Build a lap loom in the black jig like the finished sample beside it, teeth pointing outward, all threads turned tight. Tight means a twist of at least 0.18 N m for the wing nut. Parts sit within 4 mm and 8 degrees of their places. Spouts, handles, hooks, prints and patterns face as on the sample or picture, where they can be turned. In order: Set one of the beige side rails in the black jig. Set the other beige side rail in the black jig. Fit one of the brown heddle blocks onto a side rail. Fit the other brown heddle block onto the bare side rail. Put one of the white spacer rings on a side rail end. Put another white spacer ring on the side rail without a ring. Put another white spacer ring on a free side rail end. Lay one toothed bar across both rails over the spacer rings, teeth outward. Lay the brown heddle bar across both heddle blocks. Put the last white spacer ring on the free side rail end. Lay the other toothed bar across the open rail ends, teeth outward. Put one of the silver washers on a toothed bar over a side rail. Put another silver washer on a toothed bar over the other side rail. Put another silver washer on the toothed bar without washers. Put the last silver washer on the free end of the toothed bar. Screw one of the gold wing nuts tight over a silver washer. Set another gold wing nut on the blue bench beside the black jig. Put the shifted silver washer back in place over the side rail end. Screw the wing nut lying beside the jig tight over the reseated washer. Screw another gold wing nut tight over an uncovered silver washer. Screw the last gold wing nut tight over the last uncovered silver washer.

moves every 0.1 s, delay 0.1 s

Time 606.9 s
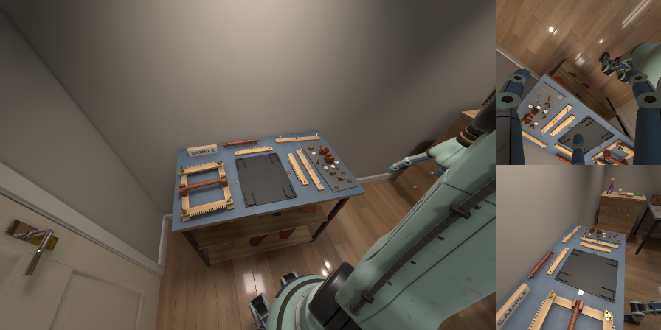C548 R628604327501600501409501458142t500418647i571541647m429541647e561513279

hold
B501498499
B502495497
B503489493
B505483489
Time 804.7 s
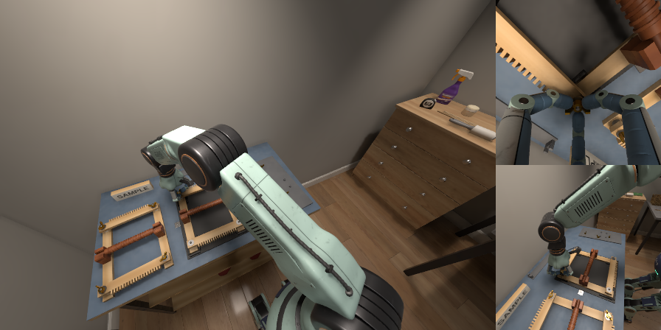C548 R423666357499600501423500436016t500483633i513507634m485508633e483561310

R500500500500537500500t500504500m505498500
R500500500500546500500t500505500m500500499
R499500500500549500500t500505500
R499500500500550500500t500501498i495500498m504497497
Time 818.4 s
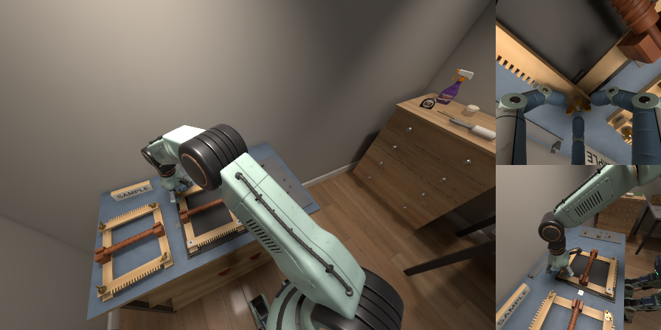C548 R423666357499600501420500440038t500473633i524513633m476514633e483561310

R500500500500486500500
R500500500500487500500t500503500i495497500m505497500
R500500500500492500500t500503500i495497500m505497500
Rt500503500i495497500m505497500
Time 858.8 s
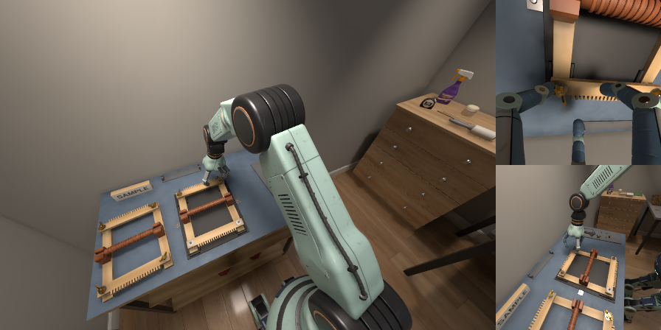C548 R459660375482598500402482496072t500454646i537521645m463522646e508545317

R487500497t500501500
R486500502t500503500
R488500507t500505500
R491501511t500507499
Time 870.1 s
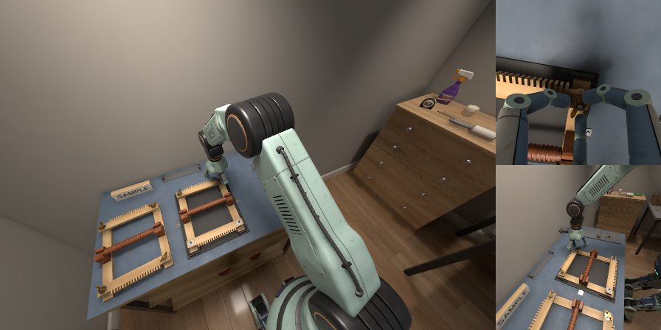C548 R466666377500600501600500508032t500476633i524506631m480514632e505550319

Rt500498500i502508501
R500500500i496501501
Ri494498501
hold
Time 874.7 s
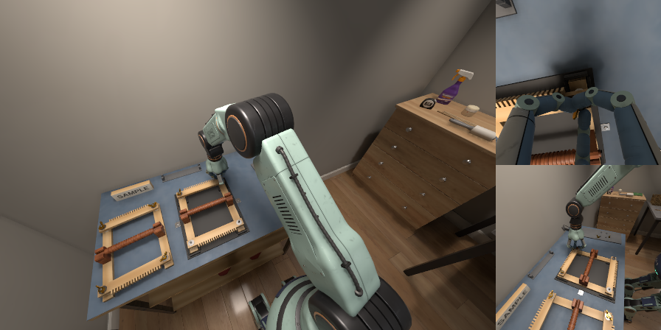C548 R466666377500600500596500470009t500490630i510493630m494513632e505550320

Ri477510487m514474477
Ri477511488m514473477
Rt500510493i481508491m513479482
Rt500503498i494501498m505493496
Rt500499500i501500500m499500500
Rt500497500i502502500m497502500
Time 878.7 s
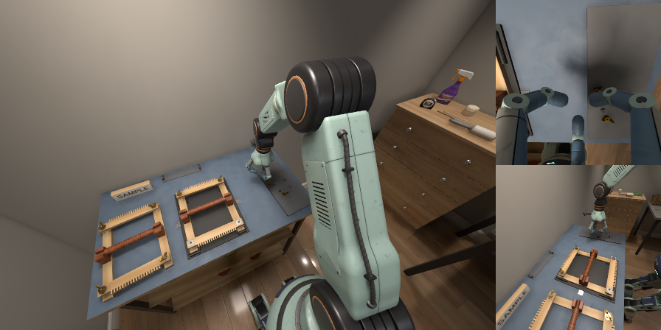C548 R517656378499600501600501492032t500476633i521512633m479512632e530534316

R518524500500497499500
R507522500
R501514500
R499506500
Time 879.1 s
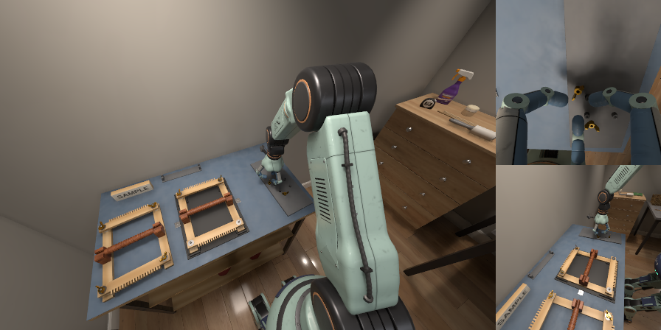C548 R526665378500600501600500497032t500476633i521512633m479512632e533538321

hold
R500500500
hold
R500502500500502500500
R500505500500506500500
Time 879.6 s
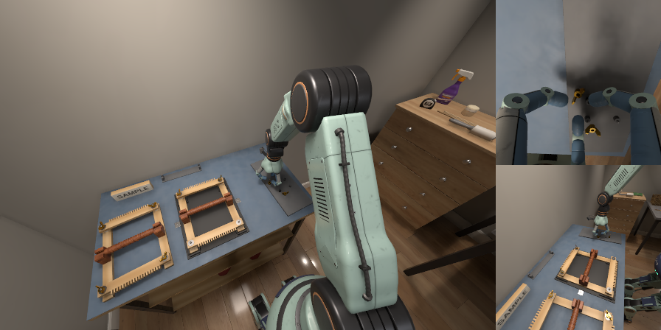C548 R526667378500600501600500497032t500476633i521512633m479512632e533539322

R500509500500508500500
R500514500500507500500
R500516500500504500500
R500514500
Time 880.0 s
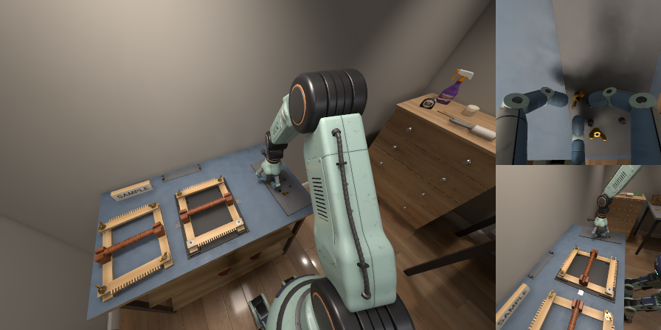C548 R526671378500600501599500487032t500476633i521512633m479512632e533541324

R500510499
R500504500
hold
hold
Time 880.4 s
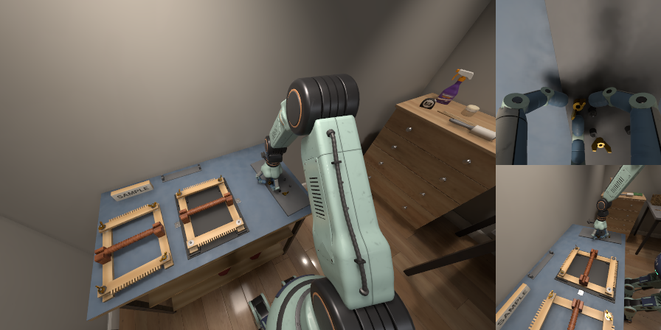C548 R526675378500600501599500486032t500476633i521512633m479512632e532544326

Rt500505500i495498500m504498500
hold
Rt500505500i495498500m504498500
Rt500504500i496497500m504498500
Rt500503500i496497500m504498500
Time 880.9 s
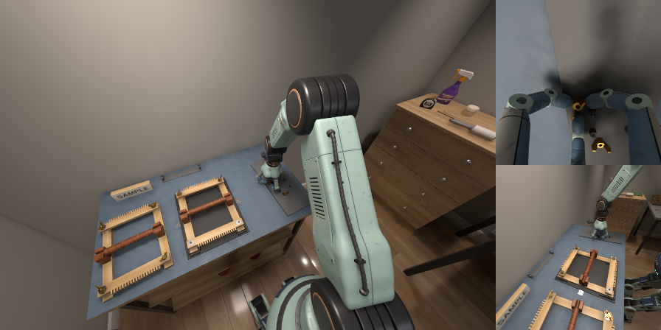C548 R526675378500600501599500486024t500481633i517510633m482510632e532544326

Rt500504500i496497500m504498500
Rt500504500i495497500m504498500
Rt500504500i495497500m504498500
Rt500500499i495497500m504497500
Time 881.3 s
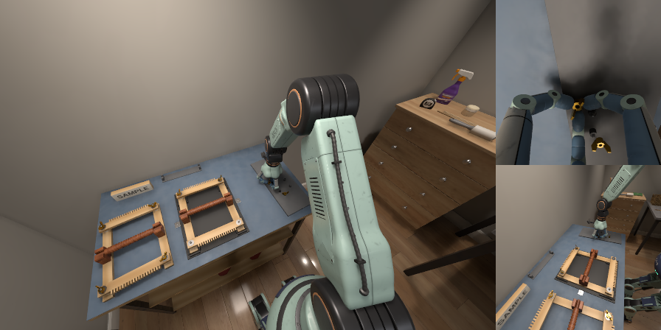C548 R526675378500600501599500486014t500485633i513507633m487508633e532544326

Rt500499499i500500499m504497500
Rm505497500
Rt500503499i497498498m502499498
Rt500505497i493496496m503498496
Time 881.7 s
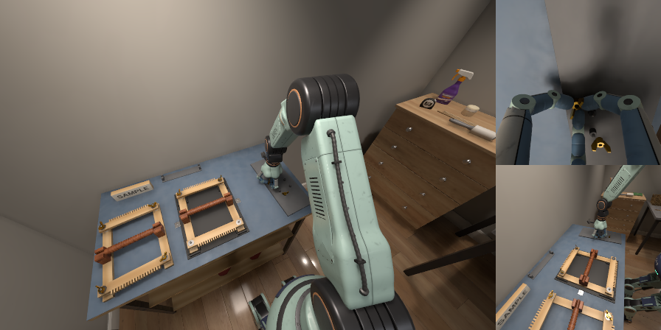C548 R526675378500600501599500486011t500484633i511507633m490506634e532543326

Rt500506497i493495496m503498496
R500499500t500504498
R500494500i496496497m502498498
R500487500
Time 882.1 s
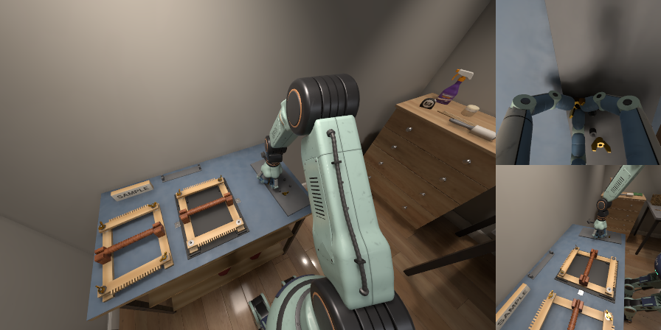C548 R526675378500600501599500486008t500485633i509506633m491505632e532543325

R500477500i496495496m503498498
R500469500t500505497i495494496
R497468498500495500500
R494472494500487500500
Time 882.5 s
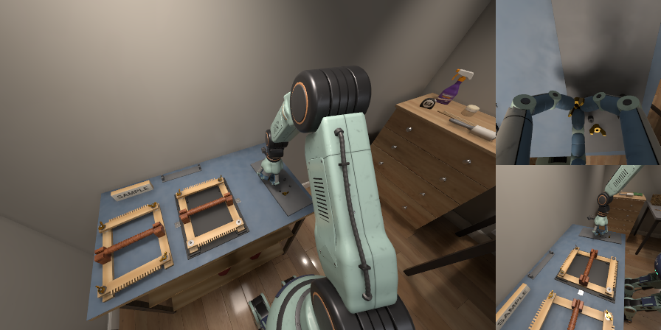C548 R526666378500600501599500486008t500485633i509506633m491505632e533538321

R489479489499476500500i495494495
R484484486499466500500m504498498
R481491483499460500500t500506497i494493495
R480495481500455501500t500506496i494493494m505497497
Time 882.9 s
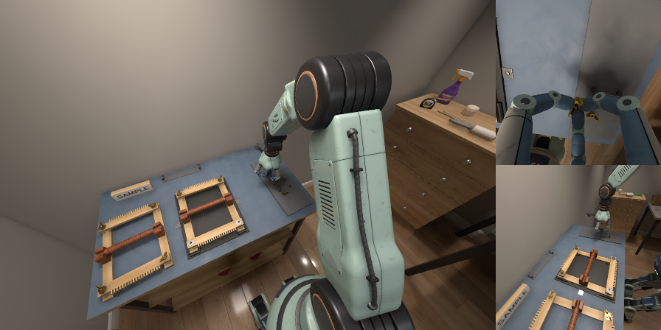C548 R522656374500600501598500519008t500485633i509506633m491505632e532532314

R479498480500454501500
R478500480499454500500i494492494
R478501480499453500500m504498497
R479500481499454501500
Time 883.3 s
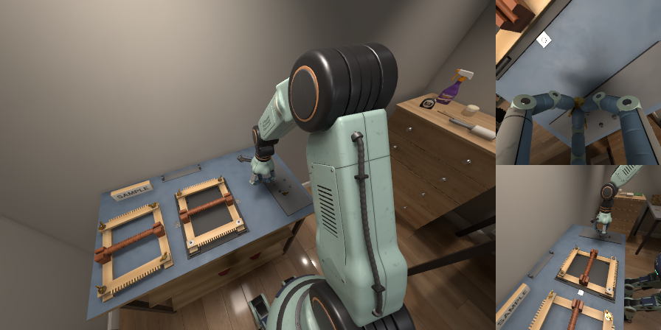C548 R512655366500600500564500577008t500485633i509506633m491505632e528528309

R479500480499454501500
R479500480500453500500
R478500480500453500500
R478499480499453501500
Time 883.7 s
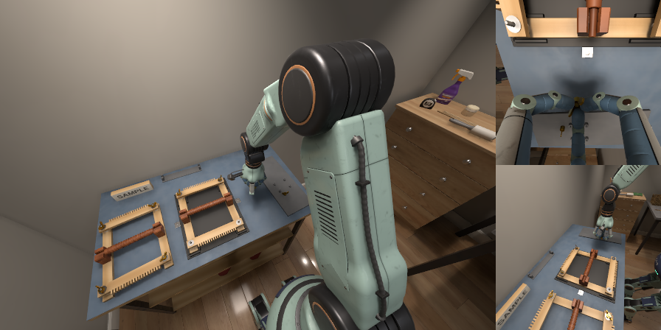C548 R503655357500600500500500600008t500485633i509506633m491505632e525526305

R479500480499454501500
R479500480500454500500
R479500480500454500500
R479500481499454501500i494491493m503498498
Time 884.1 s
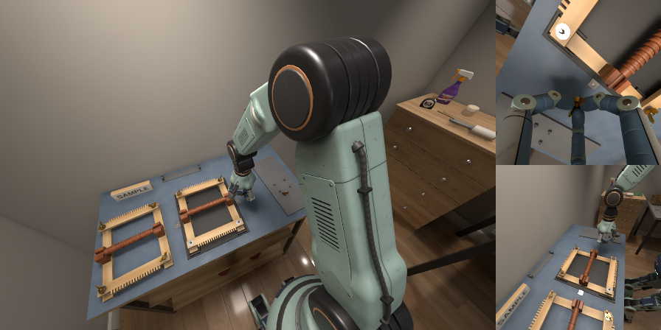C548 R494655348500600500436500577008t500485633i509506633m491505632e521525301

R479500480499453501500
R478500480500454500500
R478500480500454500500
R479500480499454500500
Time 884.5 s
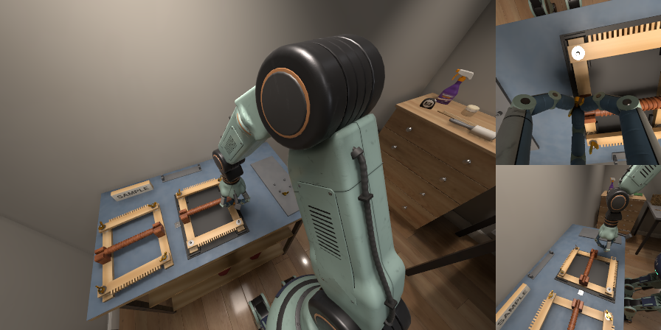C548 R484655340500600500402500518008t500485633i509506633m491505632e517524297

R479500480499454501500
R479500480500453501500
R479500480500454500500
R479500480500454500500
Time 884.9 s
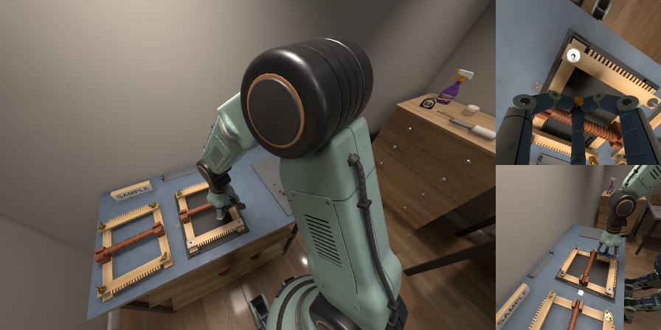C548 R475655331500600501413501451008t500485633i509506633m491505632e513524294

R479500481499454501500
R479500481499454501500
R479500480500454500500m502498499
R479500480500453500500
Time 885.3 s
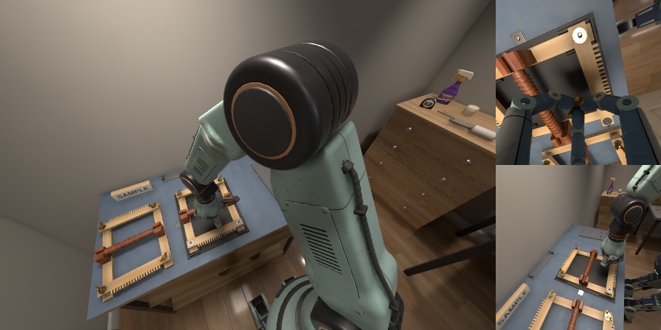C548 R466655322500600501464500407008t500485633i509506633m491505632e509524290

R479500480499454501500
R479500481499455501500
R479500481500454501500
R479500481500455501500
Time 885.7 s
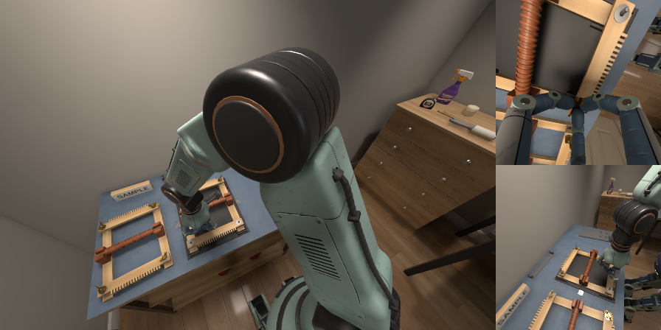C548 R457655314500600501532501405008t500485633i509506633m491505632e505525287

R481502483500460500500
R485504486500467500500
R490508491499478501500
R495510495499488501500
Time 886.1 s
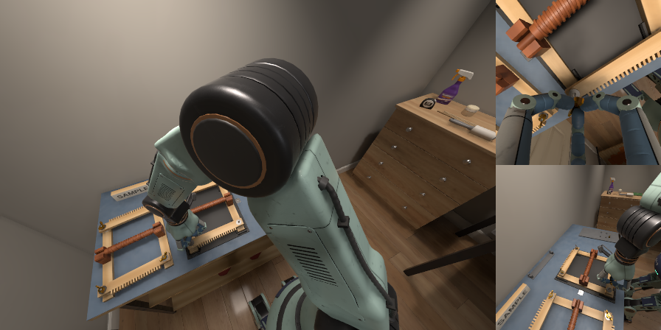C548 R449656306499600501580501440008t500485633i509506633m491505632e500526285

R498507498
R500503499500499500500
hold
hold
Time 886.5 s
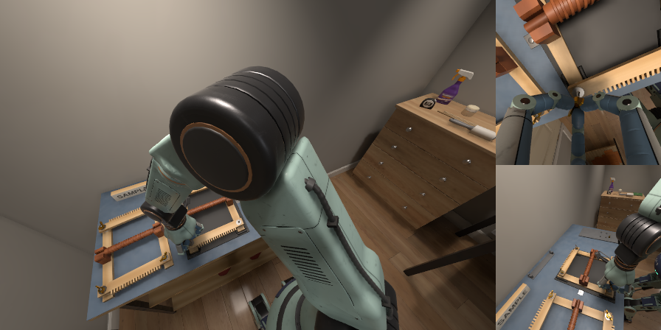C548 R447659305499600500586501449008t500485633i509506633m491505632e498528285

R500504500
R500509498
R500510498
R500510499501500500500
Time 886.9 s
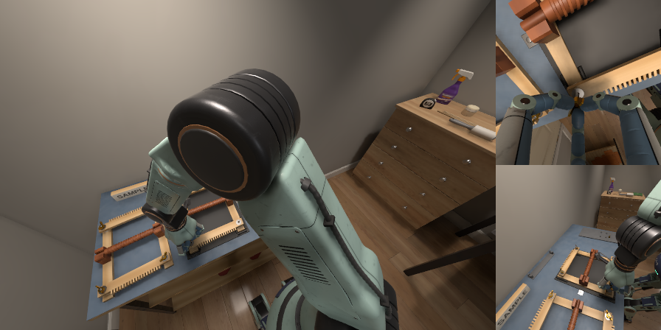C548 R447661304499600500586501449008t500485633i509506633m491505632e497529285

R500510500
R500509500
hold
hold
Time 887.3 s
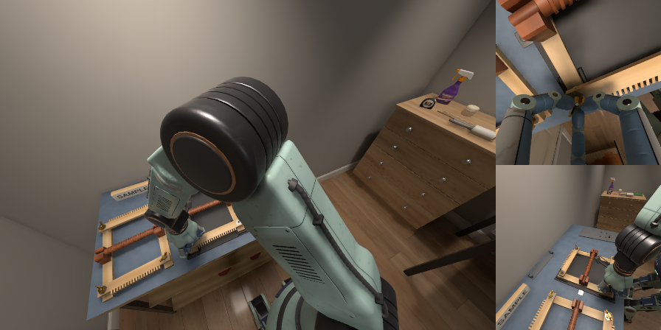C548 R447665304499600501586501449008t500485632i509506633m491505632e495531286

R499502500500509499500
R499502500500521499500
R499503500500536500500
R500503501500549500500
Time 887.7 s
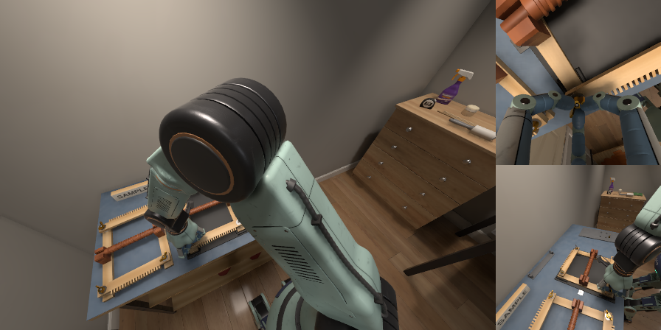C548 R447665304499600501578501438008t500485632i510506633m491505632e494531286

R500502501500555500500
R500502501500555500500
R501502501500555500500
R501502501500556500500
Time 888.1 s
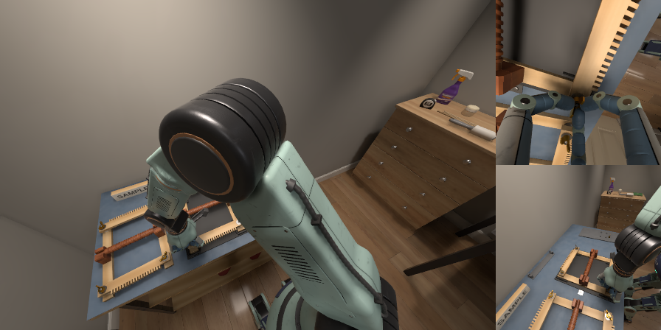C548 R447665304499600501514501401008t500485632i510506633m491505632e494531286

R501502501500556500500
R502502501499556500500
R502502501499556500500
R502503500500556500500
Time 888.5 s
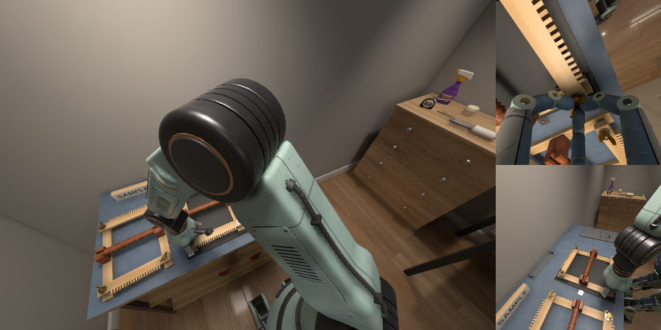C548 R447665305499600501437500423008t500485632i509506632m491506632e494531287

R502503500500555500500
R502502500500555500500
R502503500500556500500
R502503499499555500500
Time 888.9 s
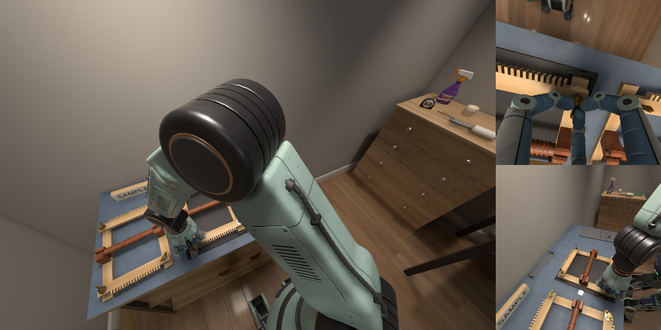C548 R446665305499600501400499494008t500485632i510506632m491506632e494532287

R502503499499555500500
R502503500500556500500m501496500
R502502499500556500500
R501502499500555500500
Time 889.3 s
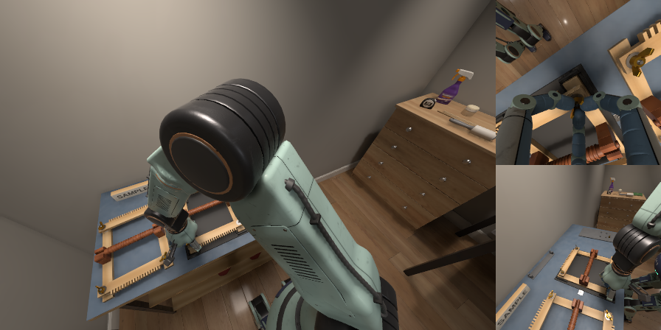C548 R447665305499600501427499569008t500485632i510506632m491506632e494532287

R501503499500556500500
R500503499500553500500
R500503499500534500500
hold
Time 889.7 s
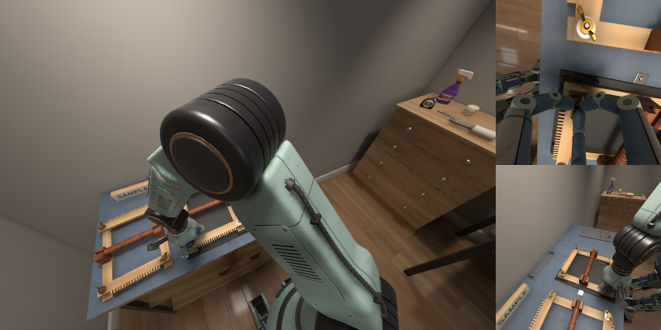C548 R447665305499600501498499600008t500485632i510506632m491506632e494532287

hold
hold
Rt500503499i496496497m501498500
R499503499500498500500t500501500i499500500m501500500
R499503499500497500500t500498500i502501500m498501500
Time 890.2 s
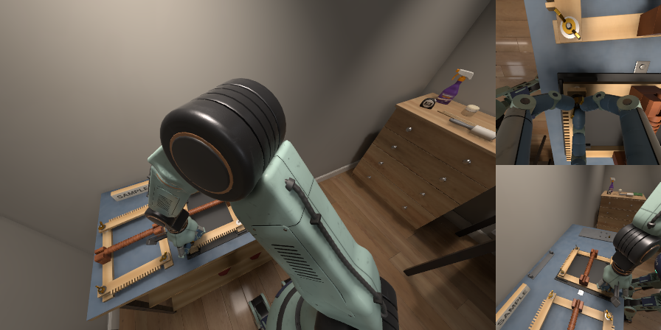C548 R447665305499600501509499600008t500485632i510506632m491506632e494532287

R499503499500495500500t500495500i504502500m496502500
R500502499500488500500t500488501i512506500m489506501
R500501499500478500500t500482503i525513504m475513505
R500498500500464500500t500481510i534518513m474514513
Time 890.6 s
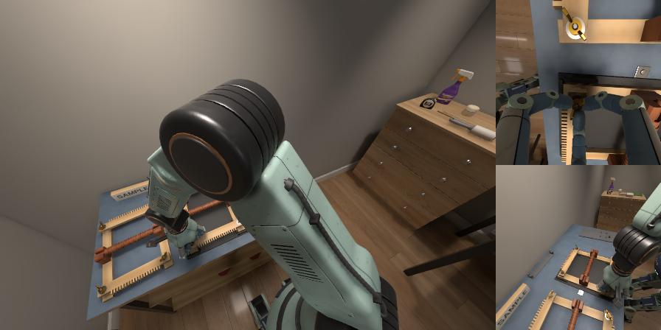C548 R447665305499600501499499600018t500480632i513508632m487508632e494532287

R500495500500452499500t500484512i523513512m482510512
R500494500500447499500i508505508
R500494500500445500500i497499502
R500494500499446500500
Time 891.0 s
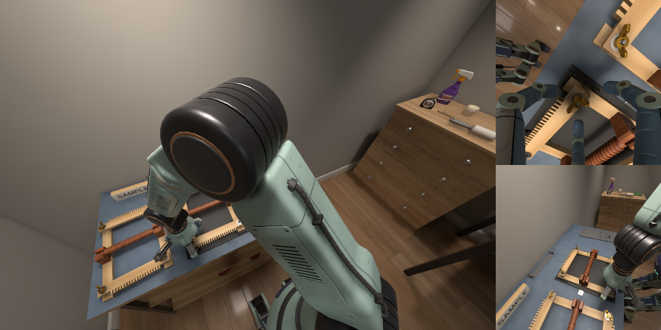C548 R447664305500600501438499579072t500459644i542524645m463522645e495531286

R500493500500445500500i497498500
R499494500500446500500t500498500
R500494500500445499500
R500494500500446499500
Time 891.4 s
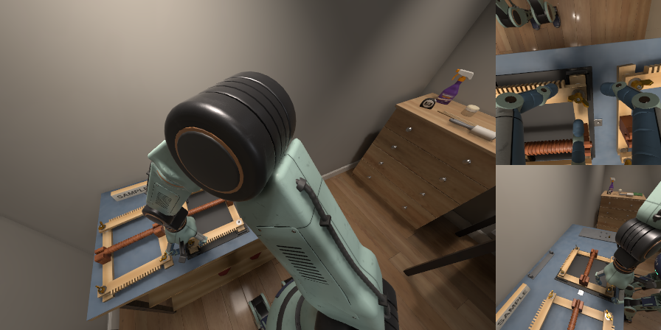C548 R447661305499600501400499509070t500458645i538522646m463522645e496529286

R500494500500449500500
R500494500500468500500
R500495500
R500497500500498500500
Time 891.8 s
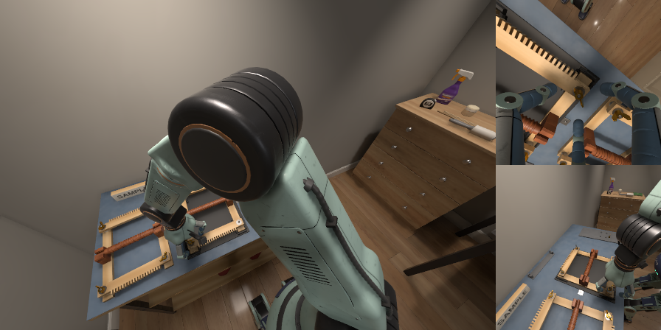C548 R447658305499600501417500445070t500457646i538521646m463522645e498528285

hold
R500500500
hold
R499500500
R495499499498500502500
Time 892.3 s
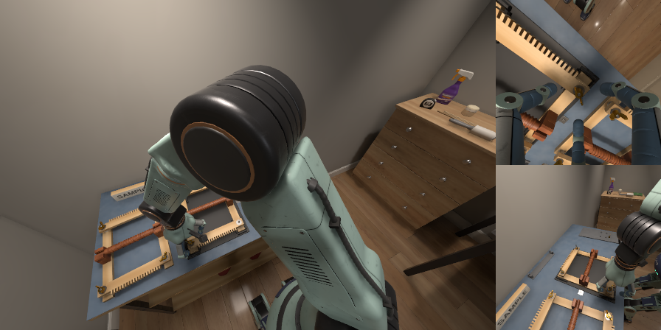C548 R447658305499600501418500443070t500457646i538521646m463522645e498528285

R491498498496500505500
R487498497494500508500
R484498496494500509500
R486500497495500507500
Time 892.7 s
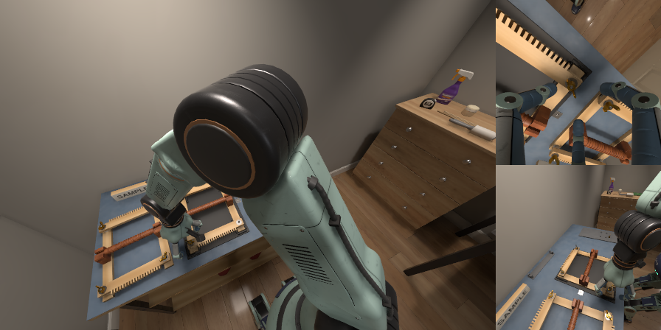C548 R442657304491599494418489444070t500457646i538521646m463522645e499528285

R491503498497500505500
R496508499
R500510499499500501500
R505507497
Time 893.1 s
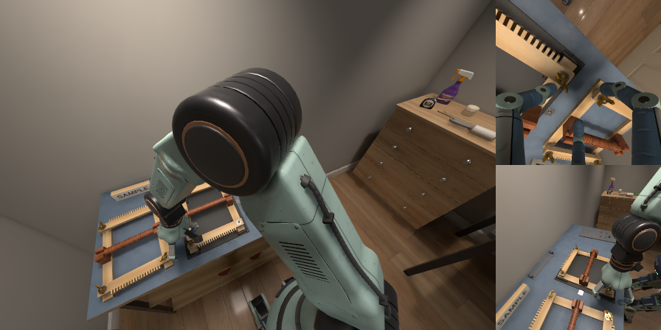C548 R439659303485598491419483444070t500457646i538521646m463522645e498529287

R510502495
R510500491
R506500488
R500500486
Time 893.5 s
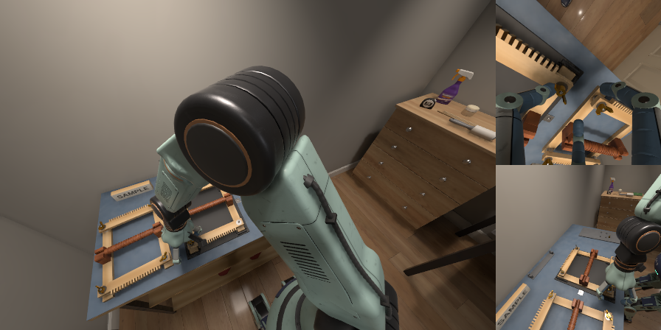C548 R442660300484598490419482444071t500456646i538521646m463522645e498529287

R496500486
R491500489t500502499
R487501494t500504499
R486501499
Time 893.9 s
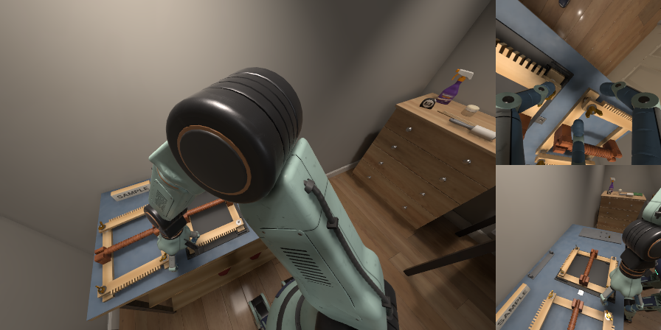C548 R440660295485598490419482444073t500454646i538521646m463522645e497528284

R486500505t500505499
R489500510t500505499
R491499515t500504500
R498500515
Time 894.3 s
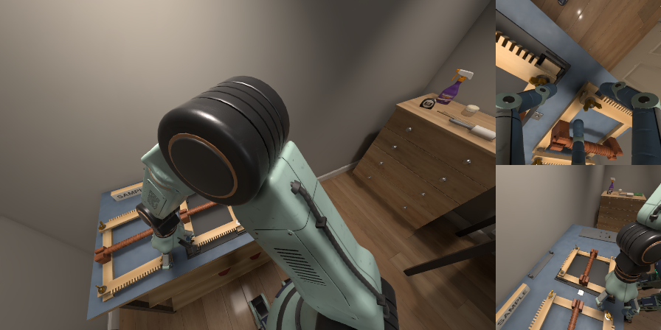C548 R435660297485598490419482445070t500458645i538521646m463522645e495530285

R503500515
R509501511t500497501
R513500507t500495501
R514500501t500494501
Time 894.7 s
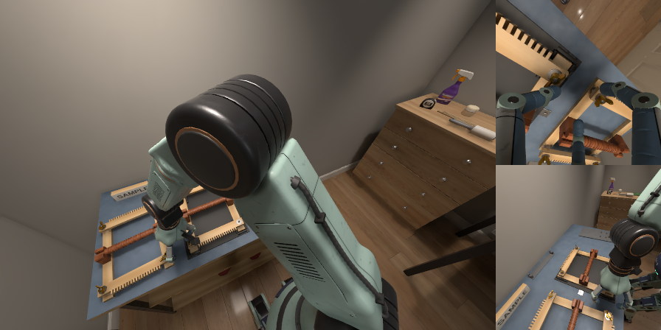C548 R437660302485598490419482444066t500463645i538521646m463522645e496531287

R514501496t500493501
R512501491t500493501
R508501487t500493501
R502500485
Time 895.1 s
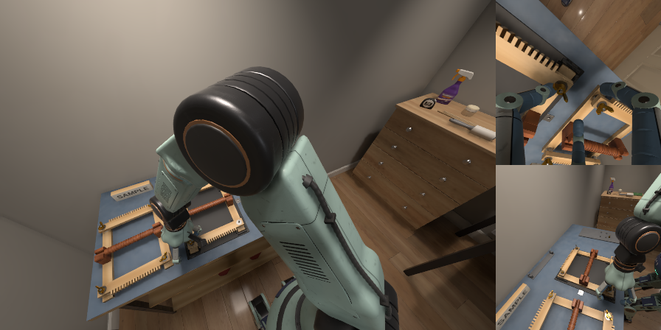C548 R442660300485598490419482444071t500456646i538521646m463522645e498529286

R496500486t500499500
R491500489t500502499
R488501494t500504499
R486501500t500506499
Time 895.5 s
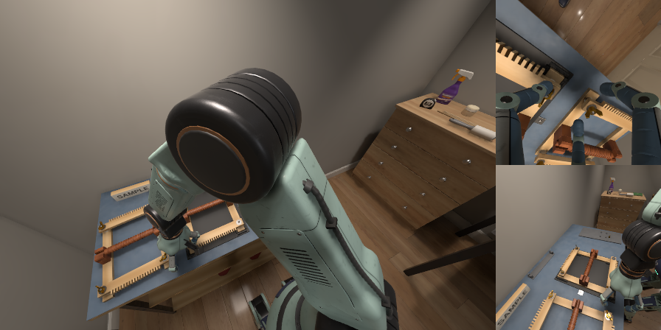C548 R439660295485598490419482444075t500451646i538521646m463522645e497528284

R486500505t500507499
R488499510t500507499
R491499515t500506500
R498500516
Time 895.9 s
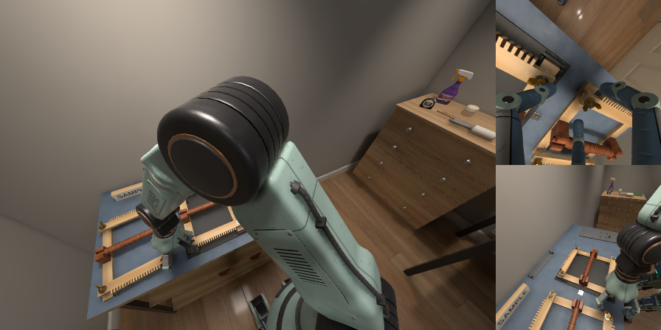C548 R435660297485598490419482445070t500457645i538521646m463522645e495530285

R503500515
R509501511
R513501508t500496501
R515501502t500494501
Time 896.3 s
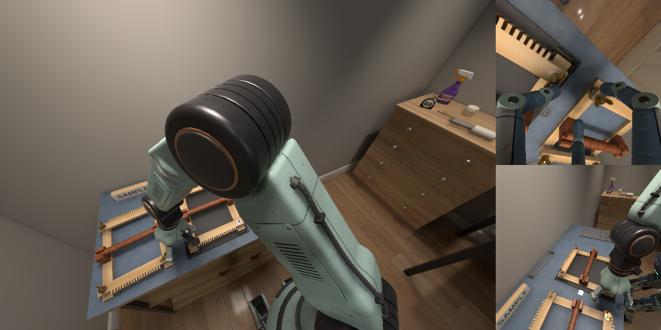C548 R437660302485598490419482444066t500463645i538521646m463522645e496531287

R514500496t500492501
R512500490t500492501
R508501487t500493501
R502501486
